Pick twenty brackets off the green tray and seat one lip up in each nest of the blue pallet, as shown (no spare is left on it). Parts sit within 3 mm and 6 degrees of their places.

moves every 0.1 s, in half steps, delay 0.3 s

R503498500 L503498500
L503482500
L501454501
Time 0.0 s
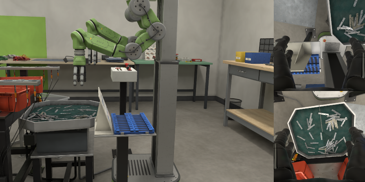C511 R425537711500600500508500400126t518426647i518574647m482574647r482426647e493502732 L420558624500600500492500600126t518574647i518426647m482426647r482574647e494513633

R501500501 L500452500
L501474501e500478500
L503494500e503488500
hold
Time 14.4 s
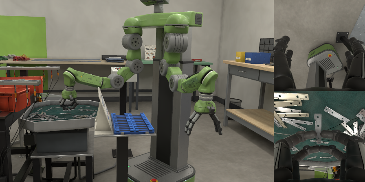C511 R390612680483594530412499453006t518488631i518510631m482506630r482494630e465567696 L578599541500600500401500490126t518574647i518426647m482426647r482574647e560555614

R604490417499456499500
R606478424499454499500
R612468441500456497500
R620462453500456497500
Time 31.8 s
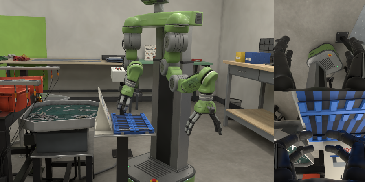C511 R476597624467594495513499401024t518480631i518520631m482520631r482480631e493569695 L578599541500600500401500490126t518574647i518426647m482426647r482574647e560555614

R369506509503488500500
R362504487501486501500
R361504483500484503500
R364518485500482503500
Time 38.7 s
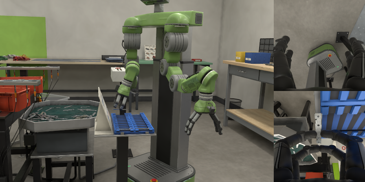C511 R474597627465593496514501401006t518488631i518510632m482506630r482494630e492571703 L578599541500600500401500490126t518574647i518426647m482426647r482574647e560555614

R522496362
R520496363
R516496368
R511500376
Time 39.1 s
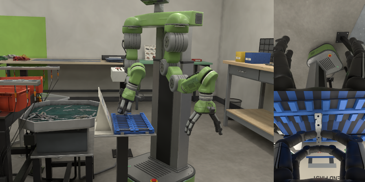C511 R480598599465594497512502401006t518488631i518510632m482506630r482494630e495567676 L578599541500600500401500490126t518574647i518426647m482426647r482574647e560555614

R499512407
R489524441
R489528471
R492522488
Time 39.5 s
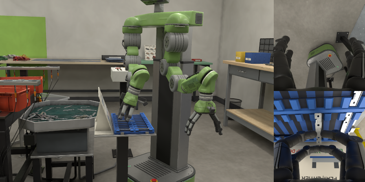C511 R483598572465594498512502401006t518488631i518510632m482506630r482494630e497557651 L578600541500600500401500490126t518574647i518426647m482426647r482574647e560555614

R497512497
Rt500505497i500491494m500494497r500506497
Rt500504498i500494496m500497499r500503499
Rt500504497i500493495m500496498r500504498
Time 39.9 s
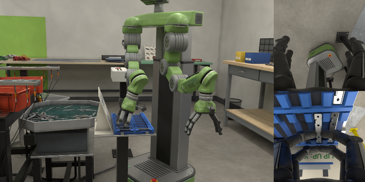C511 R481604566466594497513501401006t518488631i518510632m482506630r482494630e497552645 L578599541500600500401500490126t518574647i518426647m482426647r482574647e560555614

Rt500503498i500496497m500498499r500502499
Rt500501499i500499499m500499499r500501499
R499496501t500499500i500501501m500500499r500500499
Ri500501500m500501499r500499499
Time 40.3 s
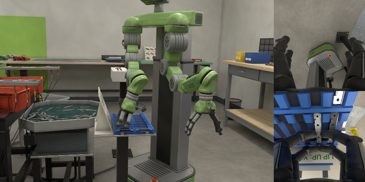C511 R481604566466594496513500401006t518488631i518510631m482506630r482494630e497552645 L578600541500600500401500490126t518574647i518426647m482426647r482574647e560555614

R500494503t500497500i500503500m500502500r500498500
R500494503t500496500i500505500m500507500r500493500
R502490504t500491500i500510500m500512501r500488501
R506478517t500495500i500508500
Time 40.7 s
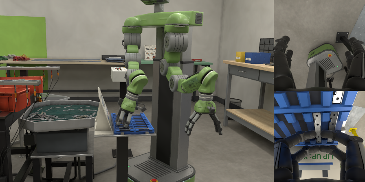C511 R481604565466594496513500401007t518487631i518510631m482507630r482493630e497552645 L578599541500600500401500490126t518574647i518426647m482426647r482574647e560555614

R510466536t500497499
R510470575
R504482610
R494496630m500501500
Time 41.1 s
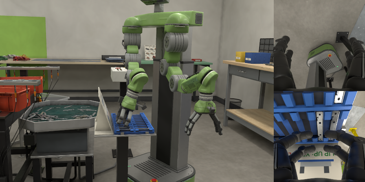C511 R482601567466594495513500401023t518480631i518519631m482518631r482482630e497553646 L578600541500600500401500490126t518574647i518426647m482426647r482574647e560555614

R484500635
R481502635
R481502635
R478502635
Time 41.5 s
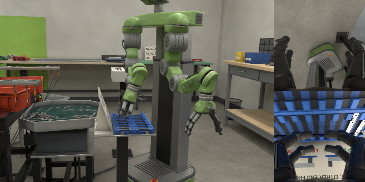C511 R482597590466594494514499401024t518480630i518520631m482520631r482480631e496564663 L578599541500600500401500490126t518574647i518426647m482426647r482574647e560555614

R471500634
R452502625503500500500
R430504610
R401508577504498501500
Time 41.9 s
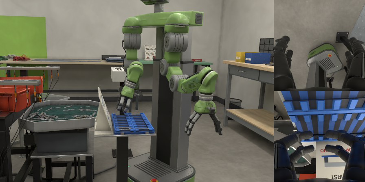C511 R477597618466594494514498401024t518480630i518520631m482520631r482480631e494571688 L578600541500600500401500490126t518574647i518426647m482426647r482574647e560555614

R378512543504496501500
R367512513503494503500
R365508498501492501500
R364512494500492503500
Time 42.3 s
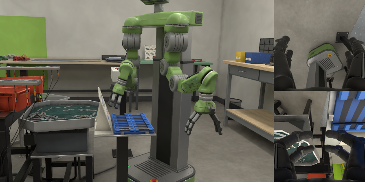C511 R458598638467594494516499401024t518480630i518520631m482520631r482480631e492575708 L578599541500600500401500490126t518574647i518426647m482426647r482574647e560555614

R365520495500492503500
R371536503500492503500
R375548515500492503500
R384550540499492501500
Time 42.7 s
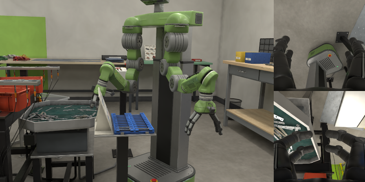C511 R433601637468594493521500402024t518480630i518520631m482520631r482480631e488577702 L578600541500600500401500490126t518574647i518426647m482426647r482574647e560555614

R392542563497492503500
R404524588497490503500
R415508604500490503500
R425500616500490503500
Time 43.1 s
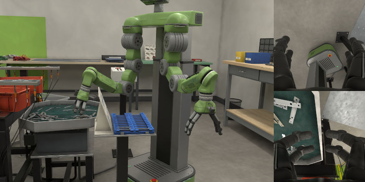C511 R408611642469595491527500404024t518480630i518520631m482520631r482480631e480578697 L578600541500600500401500490126t518574647i518426647m482426647r482574647e560555614

R435500623500490503500
R447500628500492503500
R455500630501492501500
R462500632501492501500
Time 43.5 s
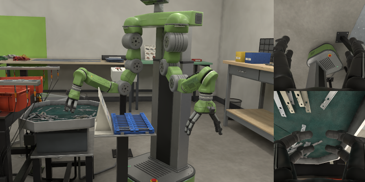C511 R391613664469594488534499406024t518480630i518520631m482520631r482480631e477578702 L578599541500600500401500490126t518574647i518426647m482426647r482574647e560555614

R464500633501492501500
R464506633501492501500
R464512630503494500500
R465520623503496500500
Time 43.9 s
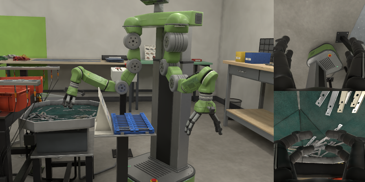C511 R382613691469594485540499408024t518480630i518520631m482520631r482480631e475578707 L578599541500600500401500490126t518574647i518426647m482426647r482574647e560555614

R469528613501496501500
R479534581
R488534549
R495522520503500500500
